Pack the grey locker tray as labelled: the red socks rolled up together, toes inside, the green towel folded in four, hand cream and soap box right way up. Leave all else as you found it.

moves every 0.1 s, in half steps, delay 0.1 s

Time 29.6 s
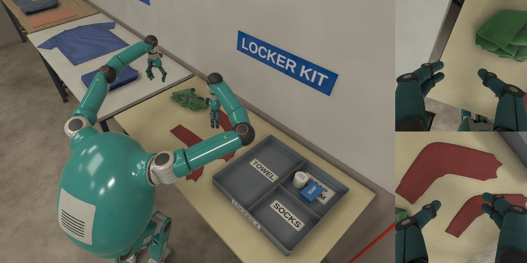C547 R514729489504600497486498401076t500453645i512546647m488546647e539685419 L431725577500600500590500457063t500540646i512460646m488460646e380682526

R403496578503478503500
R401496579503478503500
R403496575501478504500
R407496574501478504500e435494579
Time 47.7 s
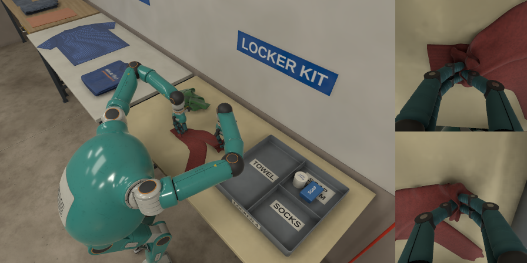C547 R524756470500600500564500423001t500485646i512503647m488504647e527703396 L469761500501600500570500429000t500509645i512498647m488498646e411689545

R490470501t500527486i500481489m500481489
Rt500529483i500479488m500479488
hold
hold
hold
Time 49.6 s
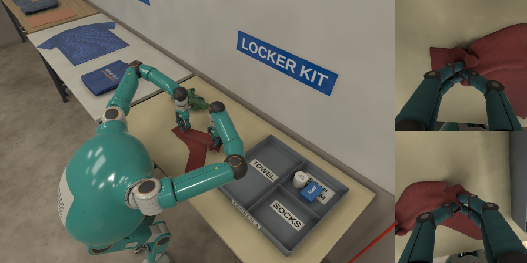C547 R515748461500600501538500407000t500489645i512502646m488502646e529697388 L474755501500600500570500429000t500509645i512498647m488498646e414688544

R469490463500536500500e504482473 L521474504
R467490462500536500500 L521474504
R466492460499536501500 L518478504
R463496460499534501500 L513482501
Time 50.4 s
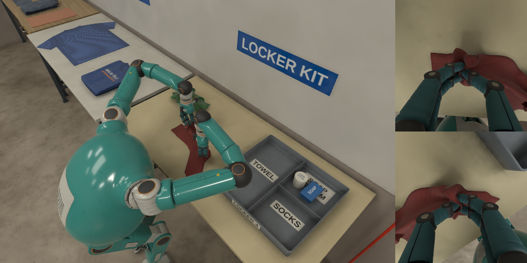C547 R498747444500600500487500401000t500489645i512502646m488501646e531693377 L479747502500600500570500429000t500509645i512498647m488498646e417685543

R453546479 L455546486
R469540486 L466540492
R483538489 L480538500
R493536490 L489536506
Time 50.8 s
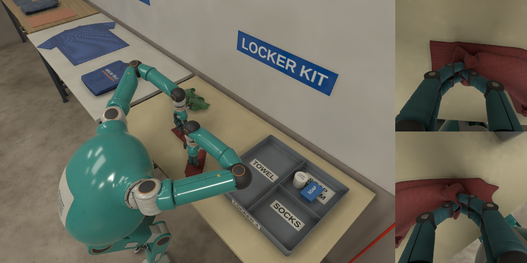C547 R488756439501600500483501402000t500489645i512502646m488501646e531697378 L470756499500600500570500429000t500509645i512498647m488498646e412687544

R500522494 L497522506
hold
hold
R501504499499500501500
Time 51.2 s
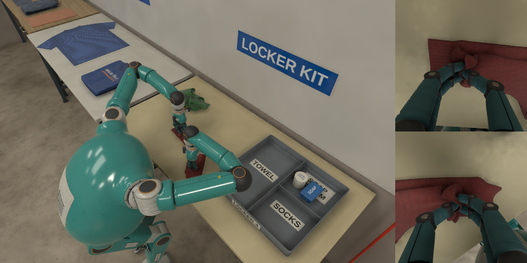C547 R487761438500600501483501401000t500489645i512502646m488501646e532700378 L469761500500600500570500429000t500509645i512498647m488498646e411689545

hold
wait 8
Rt500525486i500482490m500483490 Lt500475485i500519489m500518490
Rt500509494i500499497m500500497 Lt500493494i500501496m500500497
Rt500486500i500520501m500521501 Lt500519500i500476500m500475501
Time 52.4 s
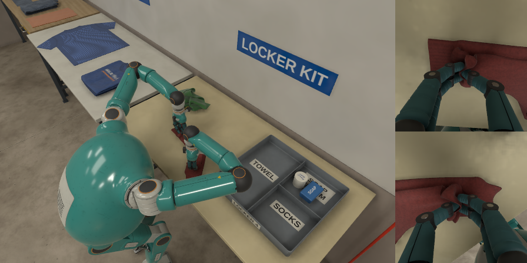C547 R487761438500600500483500401000t500489645i512502646m488502646e532700377 L469761500500600500570500429000t500509645i512498647m488497646e411689545

Rt500475501i500527501m500527501 Lt500528501i500470500m500468501
Rt500472501i500528501m500528501 Lt500535501i500463500m500467501
Rt500476500i500528499m500521500 Lt500522500i500470499m500468499
R501500501t500484499i500518499m500512500 Lt500513499i500476498m500474498
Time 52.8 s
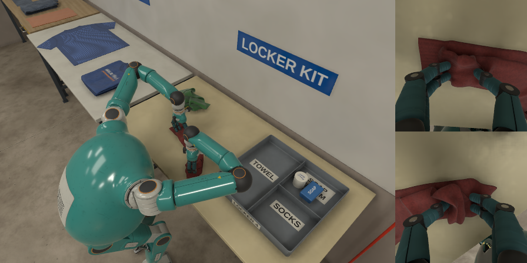C547 R487761437500600500483500401044t500466645i512527647m488527646e532700377 L469761500500600500570500429050t500536645i512469646m488469646e411689545

Rt500490499i500507500 L500502500t500507500m500486499
R500488500t500495500i500499501m500502500 L500494500t500503500i500498500m500499500
R500460500t500499500e497468497 L500474500t500493500i500509501m500509501
R501432499t500506501 L501454496500502500500t500482499i500517501m500517501
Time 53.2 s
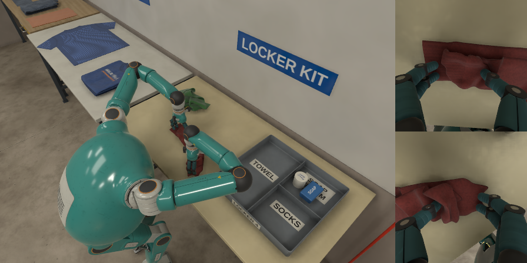C547 R487760437500600500483500401065t500454644i512538646m488536646e532700377 L469760500500600500570500429075t500545645i512452645m488452645e411689545

R507408496t500509501 L503438486500506500500t500498500i500506501m500506501
R520406489i500499500 L506440466503512503500
R542426480 L515458431506524503500t500508501e568472474
R559452472t500502500 L522478404508534503500e599474460
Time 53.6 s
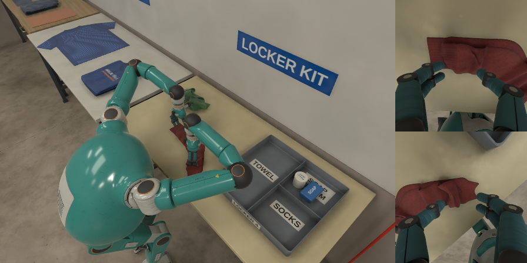C547 R490741436500600500483500402057t500462645i512536647m488536646e530689374 L470748495500600501565501424061t500539645i512461646m488461647e413685544

R568472469500502500500 L525492390508540503500e614482447
R568482469 L522498390508540503500e614488436
R568484469 L524500391508540503500e610488426
R566486467499502499500 L524500391507540501500e602488415
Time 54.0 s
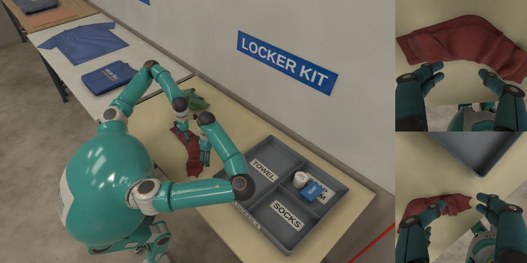C547 R505735430500600500482500402056t500463645i512536647m488536646e530687361 L475746471499600508540508409064t500541646i512460646m488460647e436681533

R566486467 L525500390507538501500e595492405
R568486469 L524502388507540501500e585494401
R568484469 L524502391507540504500e575496394
R565484469500502500500 L522500392507538504500
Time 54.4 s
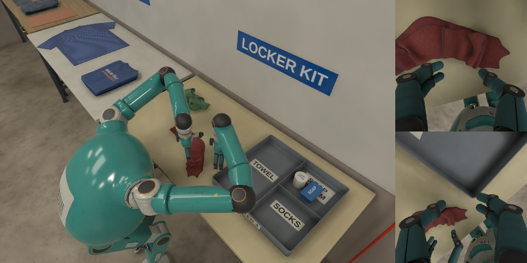C547 R520732423500600500481500402056t500463645i512536647m488536646e529688351 L481746448501599515511514402064t500541646i512460646m488460647e457679512

R564486470 L522500398507536501500
R554490474 L518500414506532500500
R535492484 L513500442503522500500
R520494491 L507500467500512500500
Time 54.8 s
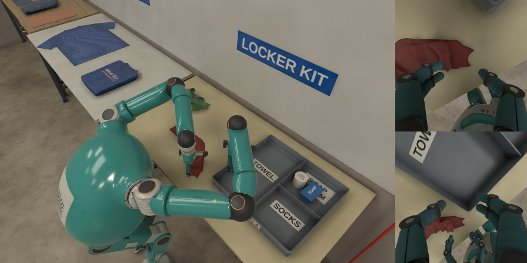C547 R532729417499600500480500402056t500463645i512536647m488536646e528688345 L486746427503598520486520403064t500541646i512460646m488460647e469679490

hold
L500500497
L500500500500500500500
hold
L500508503t500495500i500505500m500505500
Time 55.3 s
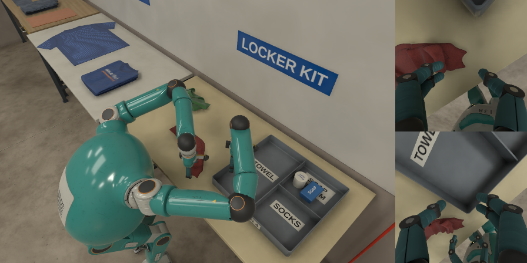C547 R534728416500600500480500402056t500463645i512536647m488536646e528688344 L486746425503598520483520403064t500541646i512460646m488460647e470679486

L501526513
L500544523t500495500m500505500
L501554527t500495500i500505500m500505500
L503554525t500495500i500505500m500505500
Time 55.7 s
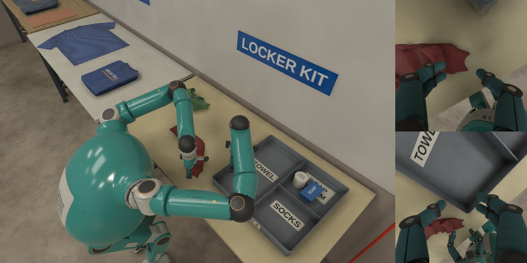C547 R534728416500600500480500402056t500463645i512536647m488536646e528688344 L486753428503598520483520403055t500537646i512465646m488465647e470682488

L501544518t500495500i500505500m500505500
L501528510t500495500i500505500m500505500e500508506
L501514507t500495500i500505500m500505500
L501508507t500495500i500505500m500505500
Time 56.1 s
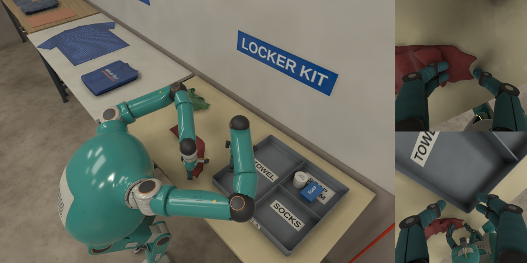C547 R534729416500600500480500402056t500463645i512536647m488536646e528688344 L487760431503598519483519403044t500531645i512470646m488470647e471687491

L501508510t500495500i500505500m500505500
L503506511t500495500i500505500m500505500
L503506511t500496500i500504500m500505500
L501506510t500496500i500504500m500505500
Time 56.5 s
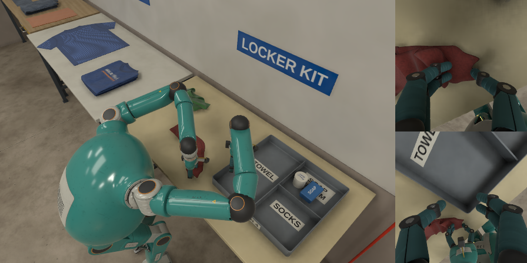C547 R534728416500600500480500402056t500463645i512536647m488536646e528688344 L487761433503598519483519403032t500525645i512476646m488476647e470687492

L501506510t500496500i500504500m500505500
L501506510t500496500i500504500m500505500
L501506510t500496501i500504500m500505500
L501506510t500497501i500504500m500505500
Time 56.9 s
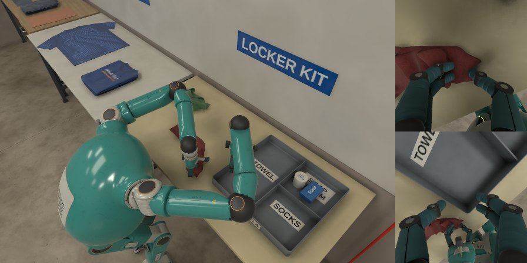C547 R534728416500600500480500402056t500463645i512536647m488536646e528688344 L487761434503598519483519403022t500520645i512480646m488481647e470687494

L501506510t500497501i500504500m500505500
L501506510t500496501i500504501m500505500
Lt500496501i500504501m500505500
Lt500496501i500505500m500505500
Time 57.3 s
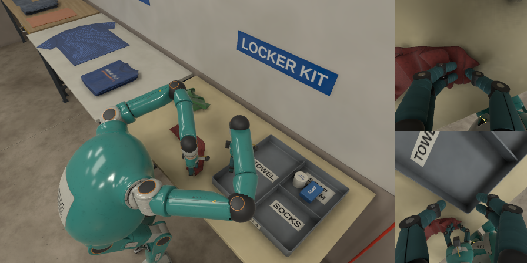C547 R534728416500600500480500402056t500463645i512536647m488536646e528688344 L488761435503598519483519403012t500515645i512485647m488487647e469687495

Lt500496501i500506500m500506500
L499500504497500500500t500496500i500506499m500506499
L500488508486500503500t500495500i500506500m500506500
L503474517473500504500t500495500i500506500m500505500
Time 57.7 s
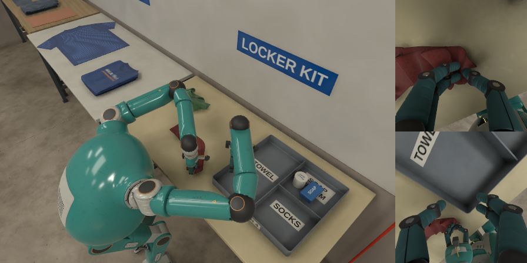C547 R534728416500600500480500402056t500463645i512536647m488536646e528688344 L487761436503599517483517403001t500510646i512490647m488493647e469687496

L506462525462500507500t500495500i500505500m500505500
L507462535455500509500t500495500i500506500m500505500
L509470542455500509500t500497499i500503499m500503499
L509480548455500509500t500486493i500511495m500512494
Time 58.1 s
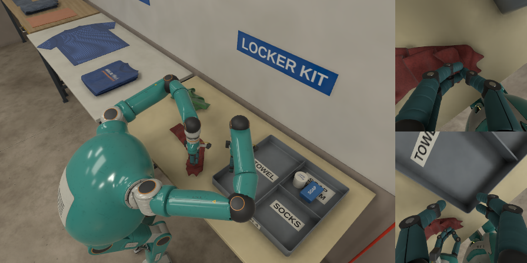C547 R534728416500600500480500402056t500463645i512536647m488536646e528688344 L488754442498599488483488402000t500506646i512496647m488497648e460690514

L510492549452500509500t500476486i500519490m500520489
L510502547452500509500t500500499i500499500m500498500
L509512540455500509500t500502500
L507516530459500507500t500503500m500497500e453552535
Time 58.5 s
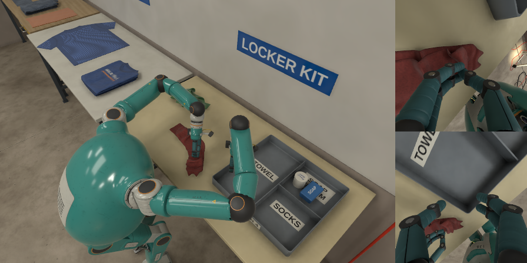C547 R534728416500600500480500402056t500463645i512536647m488536646e528688344 L490752451493589455485454413000t500504645i512497647m488497647e446702531

L504518518466500506500t500496498i500503498m500503498
L503514508479500504500t500495498i500504498m500504498
L500508503490500501500t500497499i500502499m500502499
Lt500498500
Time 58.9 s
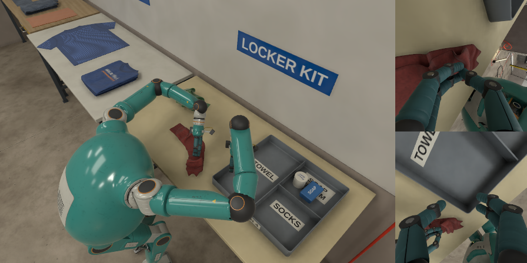C547 R534728416500600500480500402056t500463645i512536647m488536646e528688344 L491756454489577437487436424000t500504645i512497646m488497646e438712536

Lt500499500i500501500m500501500
L500500500
Lt500500499i500501500m500500499
Li500500499m500500499
hold
Lt500497499i500502499m500502499
L500498500
L503484514501502501500t500503501i500496501m500496501
L506464531506502500500t500519502i500482502m500482502
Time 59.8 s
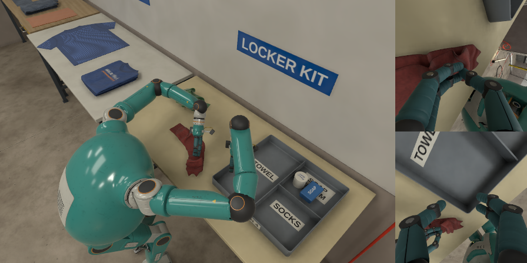C547 R534728416500600500480500402056t500463645i512536647m488536646e528688344 L491755454490577437487436424000t500504645i512496646m488496646e438712537

L504460518524500496500t500526501i500473501m500472501
L500468489545500491500t500528500i500477500m500477500
L494480463558500490500t500520499i500480499m500480499
L493488453562500489500
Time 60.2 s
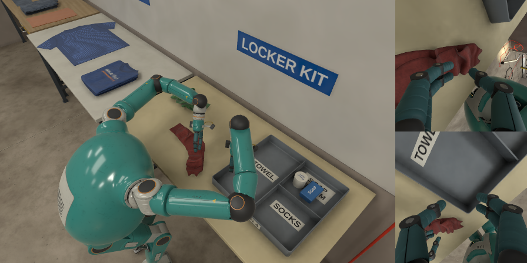C547 R534728416500600500480500402056t500463645i512536647m488536646e528688344 L491748457491587451485450415035t500527646i512475648m488474647e441703535

L491492449562500489500
L491494449559500489500e572422399
L491496449558500490500
L490496451557500489500
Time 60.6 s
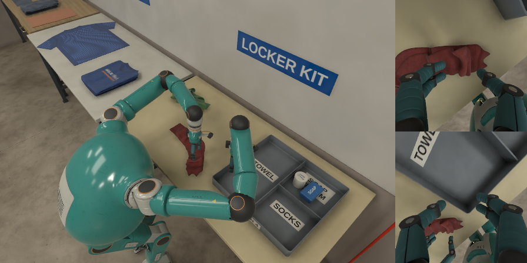C547 R534728416500600500480500402056t500463645i512536647m488536646e528688344 L490747448499600494482494402058t500538645i512463647m488463647e457686517

L494498460544500490500
L497498475528500494500
L497500489516500499500
hold
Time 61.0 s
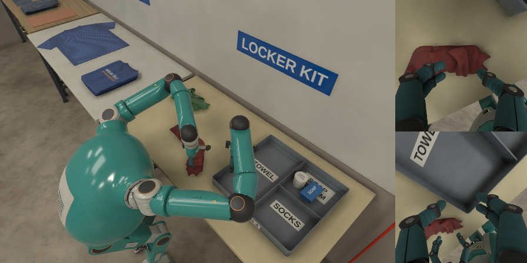C547 R534728416500600500480500402056t500463645i512536647m488536646e528688344 L489746440505596527483527405058t500538645i512463647m488463647e466677495

hold
hold
L497514475497500500500
L491530452494500500500
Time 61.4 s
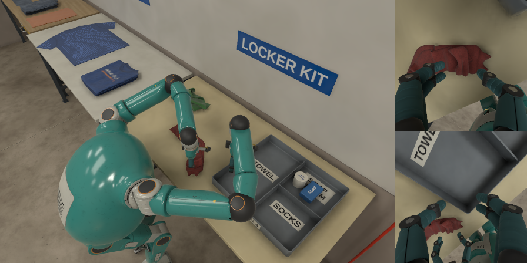C547 R534728416500600500480500402056t500463645i512536647m488536646e528688344 L489746440505595529483530406058t500538645i512463647m488463647e467677493

L491538449494500500500
L494538460496500501500
L496536476
L497534489497500500500
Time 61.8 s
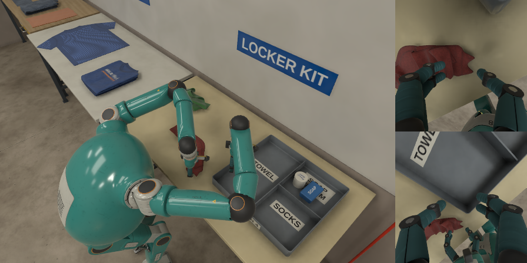C547 R534728416500600500480500402056t500463645i512536647m488536646e528688344 L487753430505596526483527405058t500538645i512463647m488463647e471681486

L500534497
L501532499
L500518500
hold
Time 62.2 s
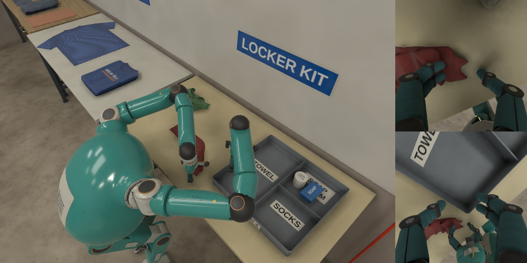C547 R534728416500600500480500402056t500463645i512536647m488536646e528688344 L487760428505597525483525405057t500537645i512463647m488463647e472685485

L500510503t500502501
hold
Lt500497501i500504500m500504500
L501508504499500501500t500496501i500505500m500505500
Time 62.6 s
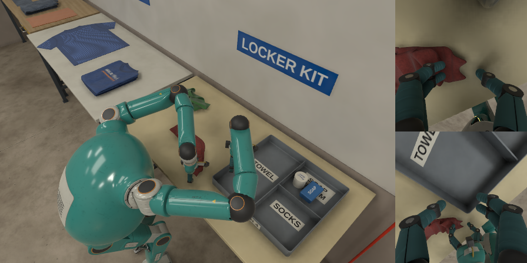C547 R534728416500600500480500402056t500463645i512536647m488536646e528688344 L487760428505597524483524404056t500536645i512463647m488463647e472686485

L501508507494500503500i500505500m500505500
L501508510492500503500t500496501i500505500m500505500
L501506513493500501500t500496501i500505500m500505500
L501506513496500501500t500495500i500506500m500505500
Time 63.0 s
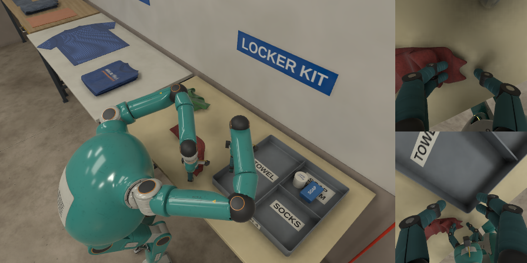C547 R534728416500600500480500402056t500463645i512536647m488536646e528688344 L487760429503598518483518403046t500532645i512469647m488468647e471687489

L503506511t500495500i500506500m500505500
L501506510t500495500i500506500m500505500
L501504510t500495500i500506500m500505500
L501504510t500495500i500506500m500505500
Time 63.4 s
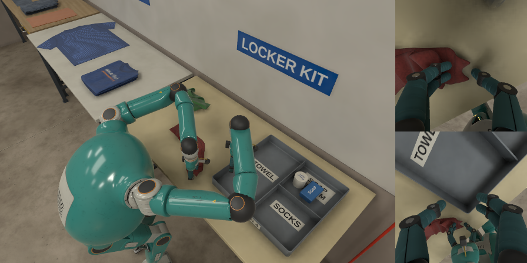C547 R534728416500600500480500402056t500463645i512536647m488536646e528688344 L488761430503599516483516403035t500527645i512475647m488474647e471688492

L501504510t500495500i500506500m500505500
L501504510t500496500i500506500m500505500
L501504510t500496501i500506500m500505500
L501504510t500496501i500506500m500505500
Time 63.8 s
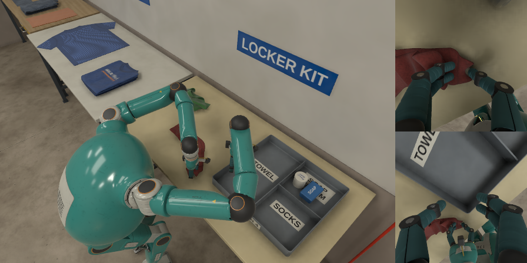C547 R534728416500600500480500402056t500463645i512536647m488536646e528688344 L488761432503599516483517403023t500521645i512482647m488480647e470688493

L500506511t500496501i500506500m500505500
L500506511t500495500i500506500m500505500
L501506510t500495500i500506500m500505500
L501506510t500495500i500506500m500505500
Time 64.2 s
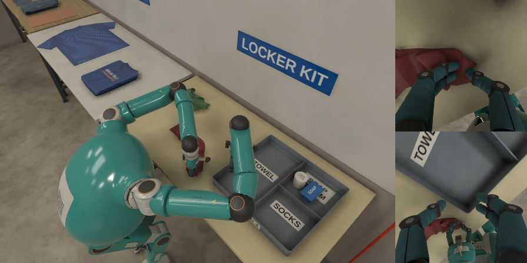C547 R534728416500600500480500402056t500463645i512536647m488536646e528688344 L488761433503599516483516403011t500515645i512489647m488485647e470688495

Lt500496501i500506500m500505500
L500504506t500496501i500506500m500506500
Lt500496501i500507500m500506500
Lt500495500i500506499m500506500
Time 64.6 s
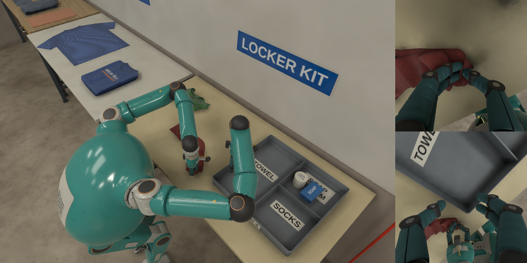C547 R534728416500600500480500402056t500463645i512536647m488536646e528688344 L488761434503599516483517403000t500509645i512495648m488491647e470688495

L500502503497500500500t500495500m500506500
L501490510489500503500t500496499i500503498m500506499
L503476517479500504500t500492496i500509496m500506497e475496557
L504464527466500506500t500481490i500517491m500514492
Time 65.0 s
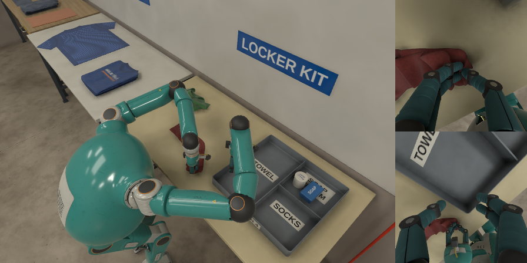C547 R534728416500600500480500402056t500463645i512536647m488536646e528688344 L488760435502599511483511402000t500508647i512495648m488495648e469689498

R500500500 L506458537459500507500t500472483i500525487m500521488
L510464549455500509500t500471481i500526485m500522487
L513474558455500509500
L513488561455500509500
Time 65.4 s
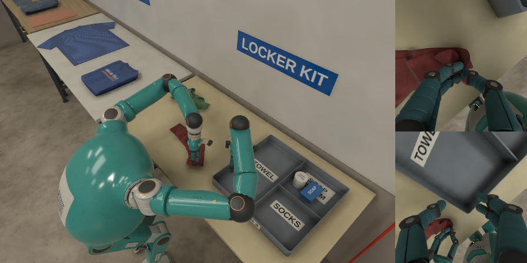C547 R534728416500600500480500402056t500463645i512536647m488536646e528688344 L490752443497598480483480404000t500507646i512496648m488496647e458692517

L510498558455500509500t500472482
L510510549455500509500
L509518540458500509500
L506520525465500507500
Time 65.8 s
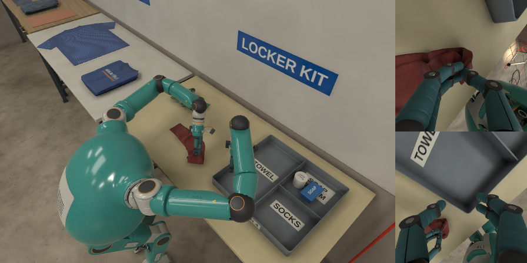C547 R534728416500600500480500402056t500463645i512536647m488536646e528688344 L492752454491586449485448416000t500507646i512497648m488496646e443704533

L503514514476500504500
L501508504487500501500
hold
hold
